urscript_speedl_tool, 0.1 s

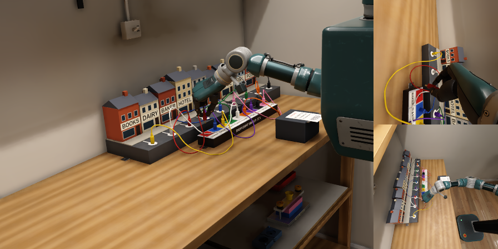R 25 421 1347, -7 88 47, -99 1 -16, 0, tips 16 36 124, 16 58 125, 7 45 62, -10 43 55, -22 43 50. Base. Camera 550, -3 32 95, 100 8 0

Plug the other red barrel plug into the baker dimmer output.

speedl(in_tool([-0.021, -0.025, 0.139, -0.01, -0.61, -0.03]), a=5)
rq_move(255)
set_thumb([0.000, 0.022, -0.021])
set_index([0.000, -0.021, -0.021])
set_middle([0.000, 0.000, 0.000])
set_ring([0.000, 0.000, 0.000])
set_little([0.000, 0.000, 0.000])
set_base([0.000, 0.000, 0.00])
